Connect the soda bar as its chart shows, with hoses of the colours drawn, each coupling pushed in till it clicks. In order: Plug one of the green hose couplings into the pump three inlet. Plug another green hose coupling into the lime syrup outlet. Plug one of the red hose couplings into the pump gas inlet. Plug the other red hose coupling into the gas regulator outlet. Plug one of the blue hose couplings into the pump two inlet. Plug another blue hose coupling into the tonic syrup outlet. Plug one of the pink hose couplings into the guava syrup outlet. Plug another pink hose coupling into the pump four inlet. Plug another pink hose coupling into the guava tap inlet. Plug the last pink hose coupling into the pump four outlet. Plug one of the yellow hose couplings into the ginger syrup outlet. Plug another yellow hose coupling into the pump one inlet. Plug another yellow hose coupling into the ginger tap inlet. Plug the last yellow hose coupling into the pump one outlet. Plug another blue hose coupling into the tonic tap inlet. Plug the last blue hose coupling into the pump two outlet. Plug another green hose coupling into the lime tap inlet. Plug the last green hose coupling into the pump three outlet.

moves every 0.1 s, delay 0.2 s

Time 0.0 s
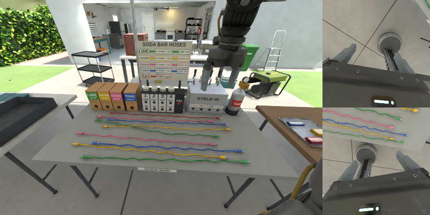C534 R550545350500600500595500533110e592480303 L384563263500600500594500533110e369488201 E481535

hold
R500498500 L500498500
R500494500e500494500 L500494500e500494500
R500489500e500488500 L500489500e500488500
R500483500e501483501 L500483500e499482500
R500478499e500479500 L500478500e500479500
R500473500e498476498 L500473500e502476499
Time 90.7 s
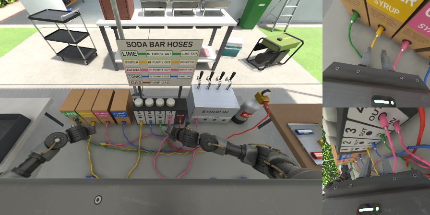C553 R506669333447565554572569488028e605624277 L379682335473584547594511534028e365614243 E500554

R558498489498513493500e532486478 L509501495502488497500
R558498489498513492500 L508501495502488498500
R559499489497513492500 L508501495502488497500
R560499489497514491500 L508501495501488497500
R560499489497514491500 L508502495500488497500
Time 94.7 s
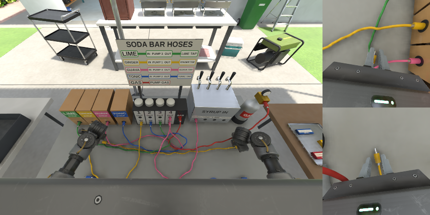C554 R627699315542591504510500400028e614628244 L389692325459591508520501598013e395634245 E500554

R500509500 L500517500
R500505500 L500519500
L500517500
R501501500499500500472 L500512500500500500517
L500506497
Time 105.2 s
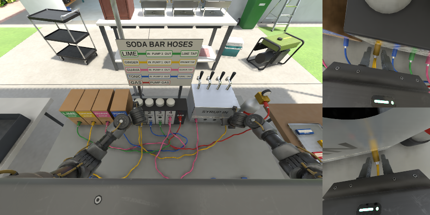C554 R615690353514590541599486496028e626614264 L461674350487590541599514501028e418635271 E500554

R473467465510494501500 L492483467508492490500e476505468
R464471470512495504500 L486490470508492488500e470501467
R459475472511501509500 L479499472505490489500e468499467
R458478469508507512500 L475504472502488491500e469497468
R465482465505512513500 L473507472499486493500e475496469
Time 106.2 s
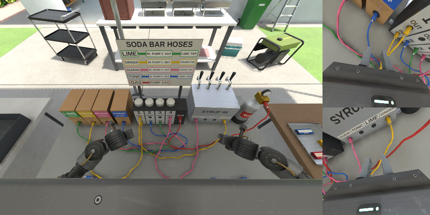C553 R589668316506582557596512474028e637608228 L442671320491589545590488541028e396635240 E500554

R504501458495519506500 L473508474497484497500e484491477
R509502464495519505500 L473507474497484498500e485491477
R515503470496520504500 L474508474497484498500e486490478
R520504474497520502500 L473508475498483499500e486489479
R525504479497520500500e481506469 L473508474498483499500e486489480
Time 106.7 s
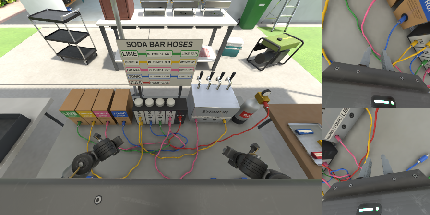C553 R591668297513587548582518446028e635606214 L430674308485591539576486564028e390632229 E500554

R528504481497520499500e488502480 L473507473497484500500e487489480
R529506485498520499500e492501487 L473507473497484500500e488488480
R528510486497520499500e494503491 L473508474497483501500
R527513487497520498500e482511488 L472508473498483501500
R525516487497520499500e470520483 L471508472497484502500
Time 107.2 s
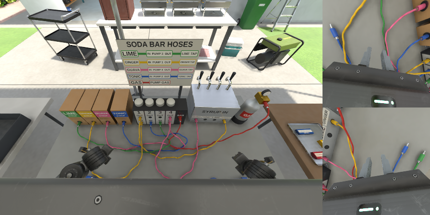C553 R605671286528589537557515420028e629606201 L416678294476593529554488584028e383626218 E500554

R522518486496520499500e470522489 L471508472497484503500
R520518487495520499500e481517502 L472509473497484505500
R518520487493520499500e487515507 L473510474496485506500
R516522484493520499500e490513508 L476512475495485505500
R513521480494517499500e495507503 L479513477496486504500
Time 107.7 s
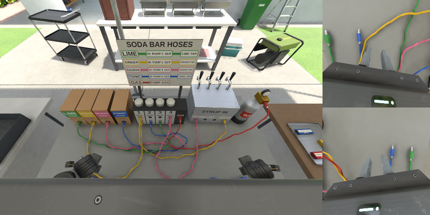C553 R617681279540590516522507403028e614617197 L400684279463592514525496597028e375617211 E500554

R508519476495514500500e494503498 L482514478498489503500
R504514478497509500500e495499494 L486511483499492502500
R501510484499506500500e498498494 L490508488500495501500
R500505492 L495504495
hold
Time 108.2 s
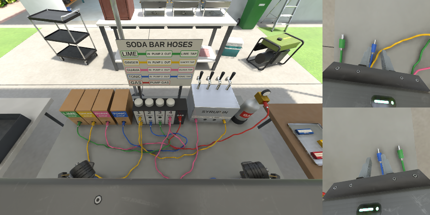C553 R621690269542591500500500400028e611618196 L392690269458591503507500600028e374615207 E500554

L501500500
hold
hold
R500510500 L497511499499500499494
R500520500500499501500 L495520499499501499500
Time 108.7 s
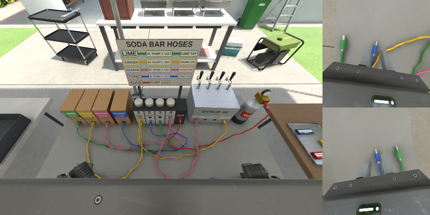C553 R621690268542591500500500400028e611618195 L391690269457590503507500600028e373614207 E500554

R501524500 L497517499
R500521500 L498509501
R500517500 L500512500
R500513500 L500517500
R500508500 L500516500
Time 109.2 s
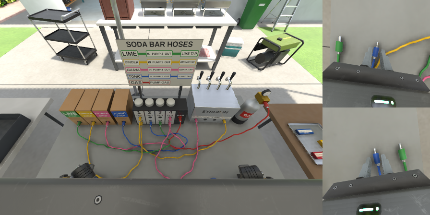C553 R621700268541591500501500400028e608621197 L390697268458591503508501600022e373615209 E500554

R500504500 L500512500
hold
hold
R500501500
R500501500500500500472 L501500500500500500478
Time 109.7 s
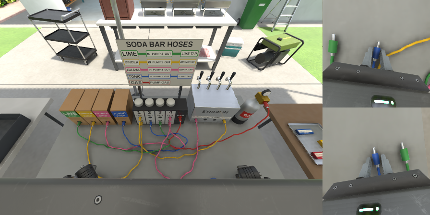C553 R621703268541591500501500400028e607622197 L390702268458591503508501600022e371615213 E500554

hold
L500500500
hold
hold
hold
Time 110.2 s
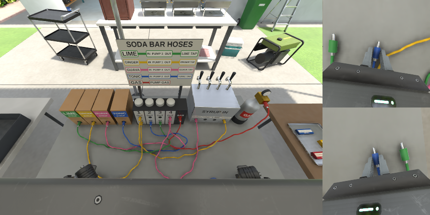C553 R621703268541591500501500400016e607622197 L390703268458591503508500600022e371615213 E500554

hold
hold
hold
hold
R498487500 L502487500
R496472500500498500500 L505473500500502500500
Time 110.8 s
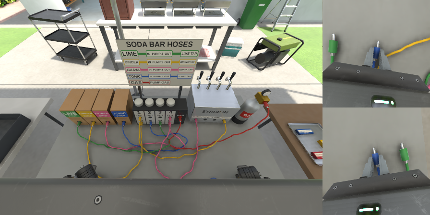C553 R621703268541591500501500400016e607622197 L390702268458591503508500600016e371615213 E500554

R495461501502491500500 L507463501501509499500
R494459503503485500500 L508460502502515498500
R493462507504481499500 L508464506503519497500e482478495
R493470510504481499500 L509472509502519496500e485483498
R494475516504480499500e534472508 L512475515502519497500e487486503
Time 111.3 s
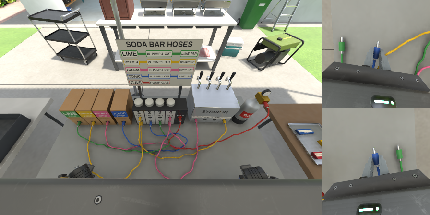C553 R619689268541591507512503401016e614614193 L392689269460591509519499598016e367610209 E500554

R491479521504480500500e532476518 L518476521503519497500e493494505
R490480527504480498500e537480536 L522477531505518497500e500505510
R488481532503480497500e524493536 L528481541506517497500e510518513
R487484539503481497500e507508529 L532485548507515498500e517527519
R487487545504481496500e503511527 L532487550507515499500e520529525
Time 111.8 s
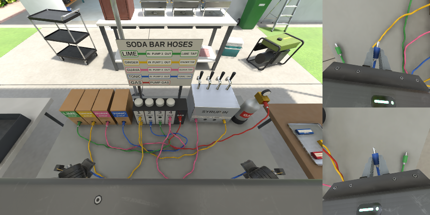C553 R614674279536589529549509413016e636600205 L402675280472592528553490584016e364607212 E500554

R487488548504481495500e504509530 L535489548506515499500e522529527
R485488547504481495500e505506531 L538491545505515499500e524528528
R481490541503480495500 L542492541504516500500e527528529
R475492533502480496500 L546494537504517500500e530527529
R468495521501480498500 L549497532502518500500e533526528
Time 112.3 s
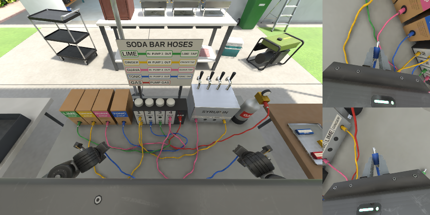C553 R608668300531584544573508432016e637604217 L417669302482589542571482568016e373620223 E500554

R463498512500480498500 L551499528501518500500e536524527
R462501514499480498500e489516514 L553499524501518501500e537521528
R464502525500481497500e491515526 L553499523501518502500e537518529
R470506539501483495500e490515537 L554500524500518502500e539516530
R476512548500485494500e483521540 L554501525499518503500e541514530
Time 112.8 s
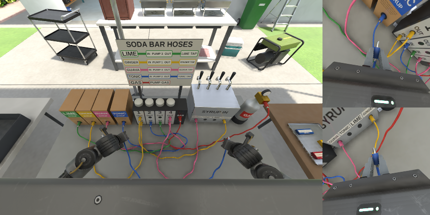C553 R592666312518582554593504463016e634610226 L442667319495587549589481542016e390632239 E500554

R482523548497487493500e474525539 L554500524500517504500e540509534
R487533542493489492500 L550501524500515505500e540505536
R490540535489493491500 L542506524497512509500e542502539
R493541532486497491500 L533511524494509513500e543499539
R496536529488498493500 L521516526494506513500e533494536
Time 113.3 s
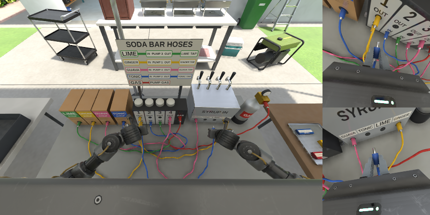C553 R580677336514583554599490489016e619624249 L472668333504587549599490511016e414638261 E500554

R498530527492497495500 L512520526495505509500e521492529
R500521520 L504518520497504505500
R500513512 L501512512
R500505505500499500500 L499505505
hold
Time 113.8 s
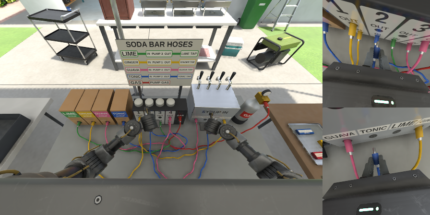C554 R579693348521588542598479496016e608628262 L480676344493591541600507501016e424635274 E500554

hold
hold
hold
R503499505499501500500 L497500505
R505498510498501500500 L495500509
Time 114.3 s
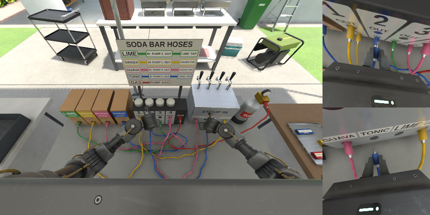C554 R579694350520588542598479496016e608628264 L480677346493591542600507501016e424635275 E500554

R504498512498501500500 L496500512
R502500511 L498500512
R501500510 L500499511501500500500
R501500511 L500499510
R501499515501500501500 L499500514
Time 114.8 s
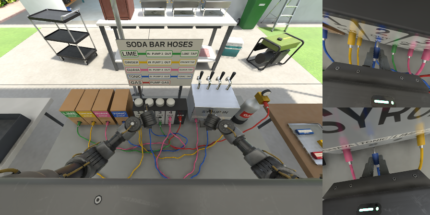C554 R581694354521589540598479496016e605628267 L478678350493591541600507501016e424634277 E500554

R500499519 L499501519501500499500
R501499520502500500500 L499501519
R501499517 L499501517501499499500
hold
hold
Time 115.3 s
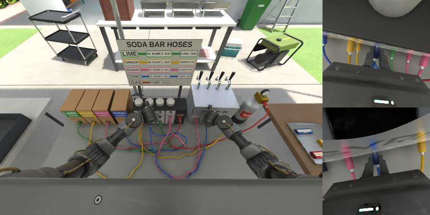C553 R581694361521590539598479496016e602628274 L478678357494590542600507500016e426633283 E500554

hold
R500499507 L499501507
R500499502501500500500 L499500503501500500500
R500499499 L499500499
R500500497500500500500 L499500498500500500500
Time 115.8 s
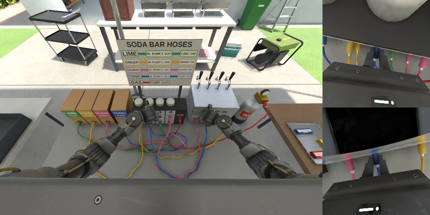C553 R581694361521590539598479496016e602628274 L478677357494591542600507501016e426633282 E500554

L499500498
R500500499500500500512 L499500499500500500512
hold
L499500499
hold
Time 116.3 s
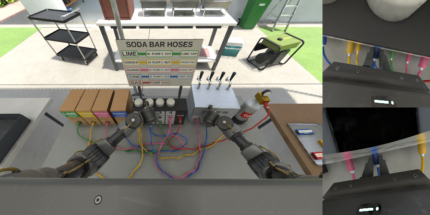C554 R581694359521589540598479496016e603628271 L478677355494591542600506501022e425633280 E500554

hold
hold
R497491491 L501491490
R495481480501501500500 L500481478501499499500
R495472469505501502500 L498475466505498495500
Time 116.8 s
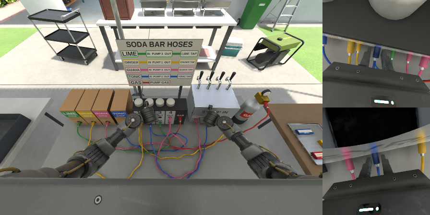C554 R581694359521590539598479496028e603628270 L478677354494591542600507501028e425633279 E500554

R497469463509502504500 L492475460508496491500
R500470460512501507500e534492454 L484483458509495488500
R502473461513500509500e544481454 L476493460507494487500
R505476458510503510500e541478455 L469503460503492489500
R508479454506509510500e531479455 L464507459499489492500
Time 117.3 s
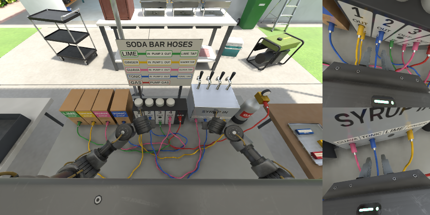C553 R580679343515585551599487492028e616626249 L474667337503586551600493506028e407635265 E500554

R510485451503513510500 L462509457496486494500e459489468
R511491451501515509500 L462509456495484494500
R510496452499516509500 L462510457494483494500
R510498454498516508500 L462510458493483495500
R510499458497516508500 L464509460493483496500
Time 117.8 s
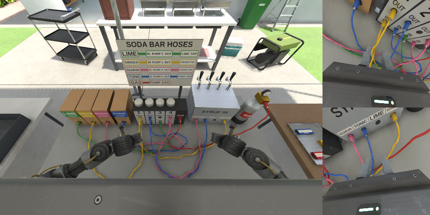C553 R583672321511583555597503476028e626619231 L458670317504587550595481526028e388630253 E500554

R510500459497517507500 L465508461493482496500
R512500462497517506500 L467508464493482497500
R513501462497517506500 L468508464493482498500
R518501466498518504500 L468507465494482499500
R521502469498518503500e480498462 L469507466494481499500
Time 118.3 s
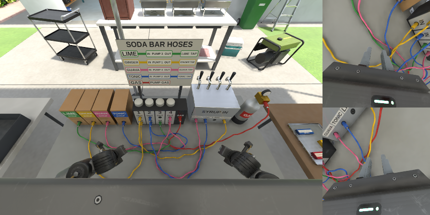C554 R588671299514587547584515448028e627613211 L439674296497592539579479557028e375623233 E500554

R523504470497518502500e482497468 L469507467494481500500
R523506473497518501500e488495476 L470507466494481500500
R523510473497519501500e488496480 L470506467495481501500
R523512474497518500500e494495486 L470507467495481502500
R523513474496518500500e498493490 L469507467495482503500
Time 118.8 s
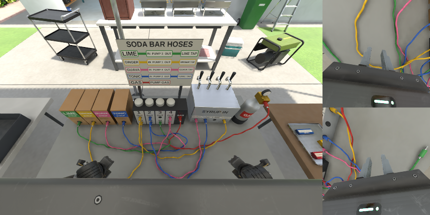C553 R598672282522590538563516424028e621609194 L423678278488596526556485582028e367613220 E500554

R523514473496518499500e502491492 L468507466495482504500
R523515472496518499500e500493492 L468507465496481505500
R522515472495518498500e496497491 L468508464496482507500
R521515472494518497500e495500494 L469509465497483509500
R519515472493516497500 L471510467497484510500
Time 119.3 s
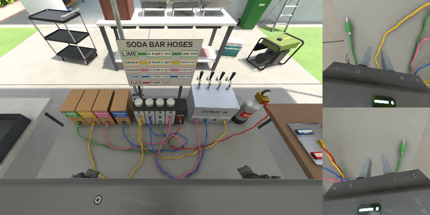C553 R609679268532592523536511407028e620606189 L408682260477596512526494596028e361603212 E500554

R517517473494514498500 L473513470498486509500
R514517473496512499500 L478515472499489507500e493494512
R509513477498509499500 L483513478500493504500
R506508484499505499500 L489510485500495502500
R505505493 L496506492
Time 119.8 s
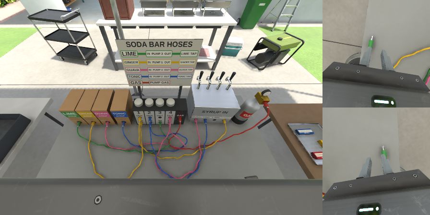C553 R619689253539592503507500400028e606610180 L392688243460592500499500600028e353595220 E500554

R502503498500501500500
hold
hold
hold
R500505500500499500500 L503506500500502499500e498502517
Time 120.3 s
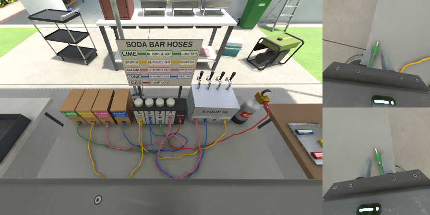C554 R620690250540592502504500400028e605609179 L390690240459591498496500600028e353595221 E500554

R500510499500497499500 L502511501500504500500e496503536
R500513499500497499500 L499513502500505501500e498505543
R501514499500497499500 L497513501500504501500e501505532
R500518499 L498517499e505509513
R499518499 L499518497e507511497
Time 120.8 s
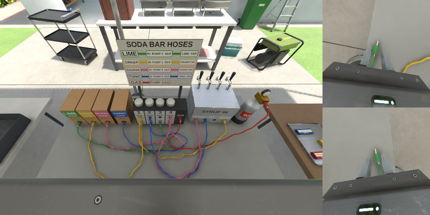C553 R620694249541591503507500400028e607609180 L391694241459591500500500600028e352596233 E500554

R499516499 L500517497e507510491
R500512499 L500512498e505507492
R500507500 L501507501
R500503501 L501503501
hold
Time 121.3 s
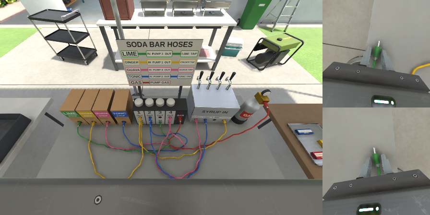C553 R620702249541591504508500400028e605612182 L390702240459591501502500600028e355601234 E500554

hold
R500500500500500500472 L500500500500500500472
R500500500
hold
hold
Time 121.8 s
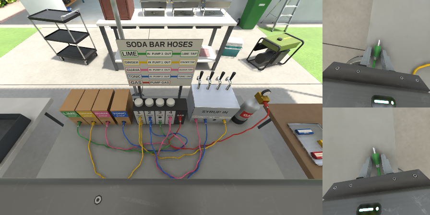C553 R620703249541591504508500400026e604613182 L390703240459591501502500600027e355601234 E500554

hold
hold
R497488499 L503488500500501500500
R494477500500499500500e515488498 L506476501500501499500
R494477501500497500500e518487499 L507475502500502498500e493490527
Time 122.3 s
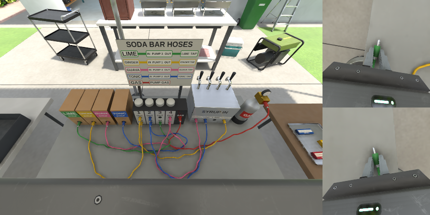C553 R620701249541591504508500400016e605612182 L391701240459591501503500600016e355601235 E500554

R495484503500496500500e516490501 L508482502500503497500e496492527
R496487503501495501500e513491500 L507486503500504497500e496491527
R496486503501495501500 L507486503499505496500e497490523
R495486503501495501500 L509487502499505495500e500492531
R494486504501494501500 L509486502499505495500e504492542
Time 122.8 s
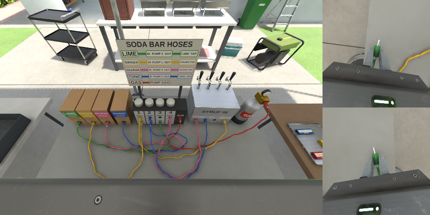C554 R617692250540591507514501401016e612607182 L394692242463593503508499600016e352596246 E500554

R491485509503490501500e513489501 L514486511500507492500e504489543
R489483515504487502500e517485502 L520486515499509489500e499487520
R489486515503488503500e514488502 L522490515500509490500e496498489
R490490512503491502500e509493503 L519495514501508493500e497510470
R491493510503493502500e507497504 L514497515503507496500e499512470
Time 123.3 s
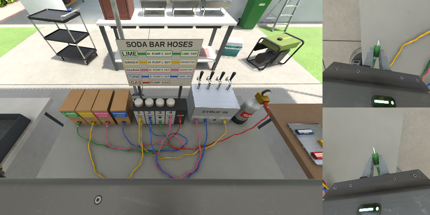C554 R613685254536592517530506405016e618602181 L401685246477597506520499598016e352591262 E500554

R492494511502494501500e507497505 L513498517503506496500e500507482
R492494515502493501500 L516498519503507495500e503504494
R487491524503489501500 L526496526504511494500e504507501
R482488530504485501500 L534494531506514492500e507508510
R480487532504483501500 L537493533507515492500e508507517
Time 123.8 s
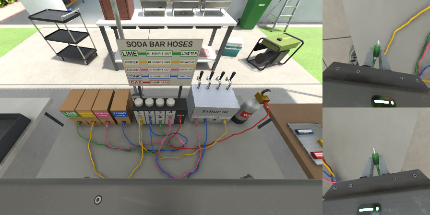C554 R608680263530591527545511411016e622601185 L412683257488598514535491593016e353596253 E500554

R480486531504483500500 L537493533507516492500e509505523
R481487531504483499500 L537493533507516493500e510504526
R481487531505483499500 L538493533507516494500e512503529
R481487532505483498500 L537492533508516495500e513503530
R481488531505483498500 L537492533508517495500
